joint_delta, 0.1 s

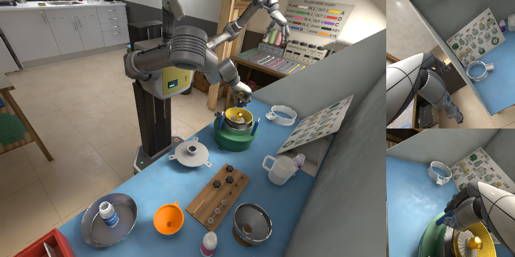R joints 114 34 -103 131 49 -49 99, 461 139 945, 0 3 -100, 71 70 2, 8, tips 17 39 134, 25 63 136, 6 63 135, -11 47 60. L joints -28 93 76 115 102 -98 25, 386 555 1196, 0 0 -100, -100 0 0, 104, tips 9 10 133, 25 -112 135, 7 -113 135, -11 -113 131. Torso joints 613. Base. Camera 812 -668 1464, -48 59 -65, 74 67 7

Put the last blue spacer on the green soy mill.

R497500499501496499501492t498513496i499491497m500496499r500500500 B500500500
